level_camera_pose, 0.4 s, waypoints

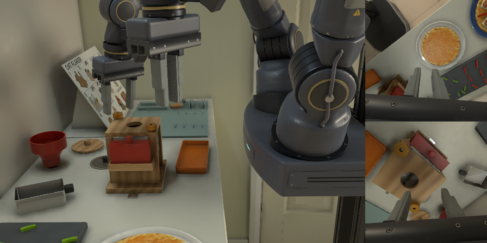R -161 263 840, -11 99 6, -72 -3 -69, 53. L -28 162 561, 0 100 0, -67 0 -74, 19. Base. Camera 1304, -1 34 94, 100 4 0
R460566460489599506428497431053 L493541390500600500433500426019 B500500500

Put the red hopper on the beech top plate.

R426573474466591521442497418109
